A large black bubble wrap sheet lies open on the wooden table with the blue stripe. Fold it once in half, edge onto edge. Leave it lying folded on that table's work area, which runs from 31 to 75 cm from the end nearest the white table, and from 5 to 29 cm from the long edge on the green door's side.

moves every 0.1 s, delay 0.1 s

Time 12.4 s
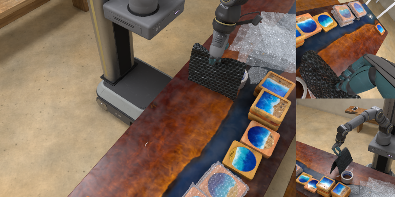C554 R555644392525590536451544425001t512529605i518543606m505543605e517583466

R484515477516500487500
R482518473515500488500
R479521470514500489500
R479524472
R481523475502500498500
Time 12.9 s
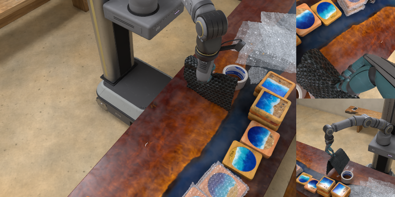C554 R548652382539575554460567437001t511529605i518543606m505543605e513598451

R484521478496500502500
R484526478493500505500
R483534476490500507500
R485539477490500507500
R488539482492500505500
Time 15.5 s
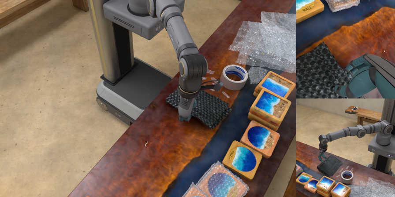C554 R536677366531585542455552428026t513520604i518559605m503559605e511623443

R492463489485500511500t500497500
R496452494486500510500
R500446501488500508500
R505446507492501506500
R506457508
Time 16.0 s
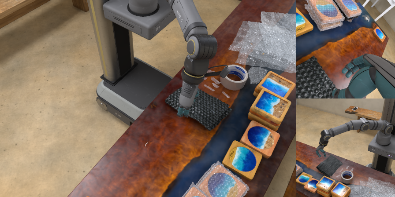C554 R533661362518595524449530420039t513513604i518565605m504565605e514604448

R504476505
hold
hold
hold
hold
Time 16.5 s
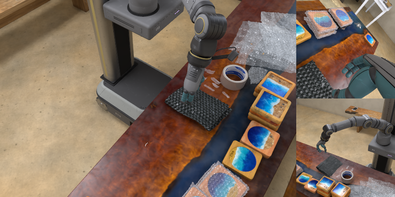C554 R534650364515597521447525419039t513513604i518565605m504565605e515599452

hold
hold
hold
hold
hold
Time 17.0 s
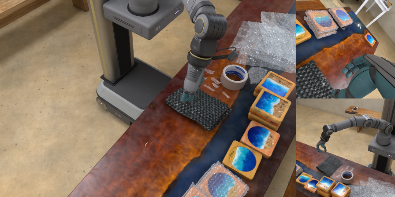C554 R534650364515597521447525419039t513513604i518565605m504565605e515599451

hold
hold
hold
hold
hold
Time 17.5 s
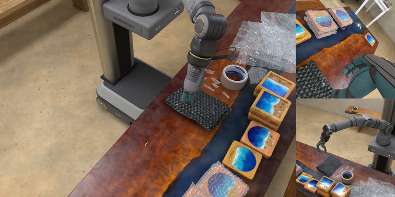C554 R534650364515597521447525419039t513513604i518565605m504565605e515599451

done
